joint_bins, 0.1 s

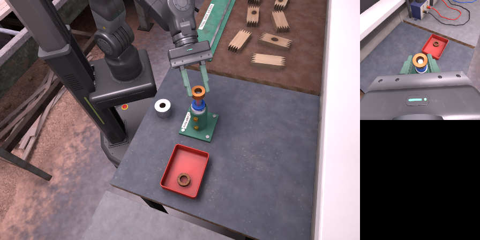R joints 46 12 115 -77 35 -76, 284 -430 187, 0 -80 -61, -100 -1 0, 38. Torso joints 369. Camera 182 -814 674, 5 53 -85, 97 -24 -9

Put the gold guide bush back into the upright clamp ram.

130 131 131 119 126 138 66 128
